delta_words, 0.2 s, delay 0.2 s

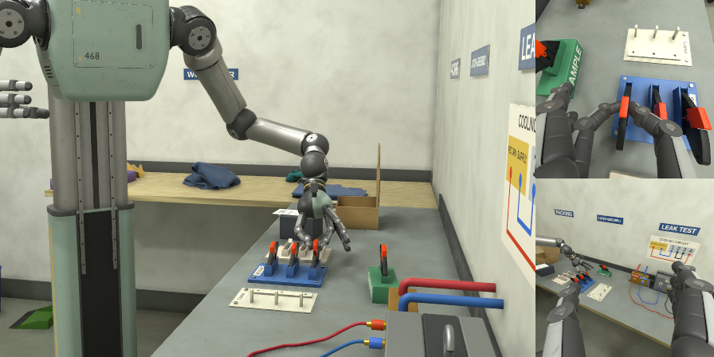R -421 41 1084, 99 7 14, 15 -20 -97, 126, tips 0 -75 145, 23 74 147, 0 74 147, -23 74 147. L 122 393 1472, -2 75 -66, -99 9 14, 2, tips 0 11 144, 23 -79 145, 0 -9 146, -23 -78 145. Base. Camera 477, 0 15 99, 100 0 0

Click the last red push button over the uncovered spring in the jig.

R right 0 L down 4 tipaway 0 close 2t500473484i500500500m500540470r500500500 B500500500
